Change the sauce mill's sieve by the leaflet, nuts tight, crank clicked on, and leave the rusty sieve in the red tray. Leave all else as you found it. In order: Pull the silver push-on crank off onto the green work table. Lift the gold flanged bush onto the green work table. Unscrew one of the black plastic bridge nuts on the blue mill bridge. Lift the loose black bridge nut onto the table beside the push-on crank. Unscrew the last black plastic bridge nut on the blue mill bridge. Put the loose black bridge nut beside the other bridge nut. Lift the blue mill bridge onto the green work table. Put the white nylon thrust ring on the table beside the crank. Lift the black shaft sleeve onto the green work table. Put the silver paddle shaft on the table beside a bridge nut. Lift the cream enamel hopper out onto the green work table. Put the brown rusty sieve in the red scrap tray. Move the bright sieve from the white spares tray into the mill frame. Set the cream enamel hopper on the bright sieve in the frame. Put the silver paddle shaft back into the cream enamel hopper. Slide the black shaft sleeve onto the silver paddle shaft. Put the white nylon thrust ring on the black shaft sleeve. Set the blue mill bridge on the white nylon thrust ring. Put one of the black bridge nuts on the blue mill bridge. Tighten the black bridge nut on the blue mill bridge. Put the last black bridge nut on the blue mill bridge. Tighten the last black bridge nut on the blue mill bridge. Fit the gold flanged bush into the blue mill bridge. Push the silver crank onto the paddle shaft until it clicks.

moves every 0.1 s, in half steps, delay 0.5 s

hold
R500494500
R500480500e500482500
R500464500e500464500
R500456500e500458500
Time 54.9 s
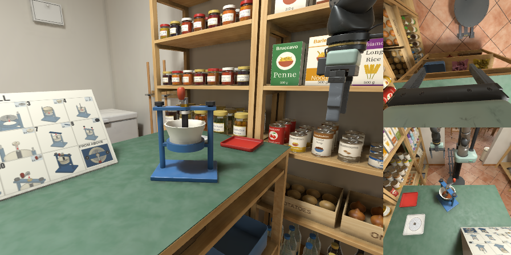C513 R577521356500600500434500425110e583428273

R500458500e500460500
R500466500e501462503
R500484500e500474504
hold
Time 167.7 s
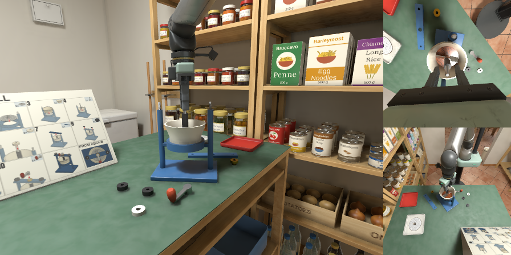C513 R493524402500600500514500401038e533437326

hold
hold
hold
hold
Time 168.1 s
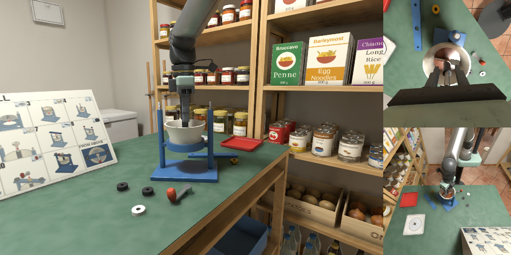C513 R493531402500600500515500401038e532438328

hold
R500488500
R500472500
R500452500
R500438500
R500432500
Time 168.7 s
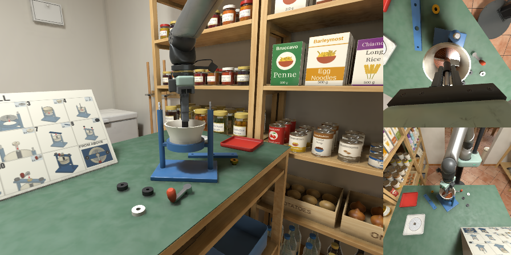C513 R493531402500600500515500401018e532438328

R500432500
R497434501
R490436501500498500500
R461452503500490500500
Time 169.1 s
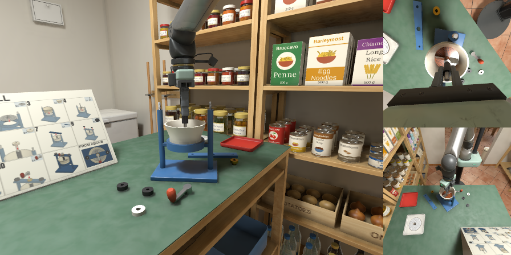C513 R493525402500600500515500401018e533437326

R433470505498484499500
R411500507498480499500
R404526507500476500500
R411550507502472501500
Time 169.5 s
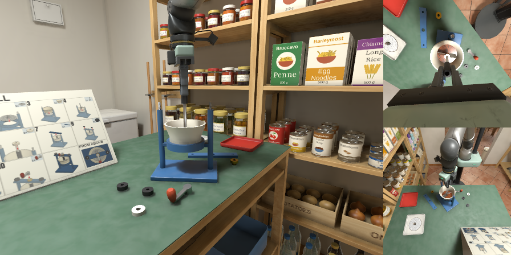C513 R493509402500600500515500401018e534434323

R421566506502472501500
R433580505500472500500
R441588506500470500500
R454594504501470503500
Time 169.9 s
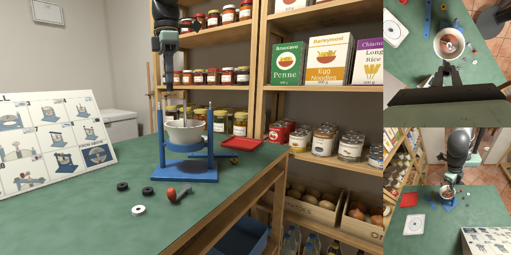C513 R477504403501600499528499404018e524443328

R464598503501470503500
R473600503500472500500
R478602502500472500500
R486604501502474501500
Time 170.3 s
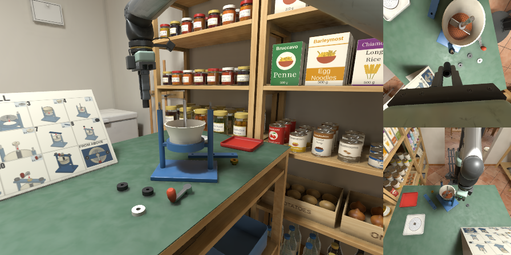C513 R462517404501600500546499411018e516452333

R490600501502478501500
R495588501500482500500
R498572499500488500500
R500546500
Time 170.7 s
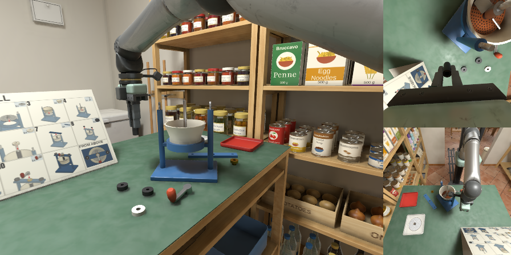C513 R453538405501600499565499424018e510464337

R500524500
R500508500
hold
hold
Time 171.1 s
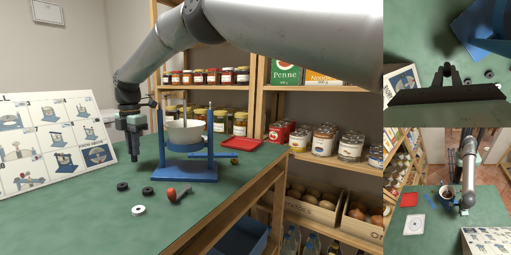C513 R450560405501600500578499437018e508475341

hold
hold
hold
hold
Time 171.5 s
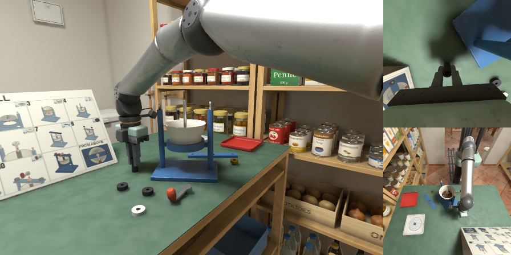C513 R450567405501600500579500439018e507478342

R502500501500500500520
hold
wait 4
R500488500
R501470498
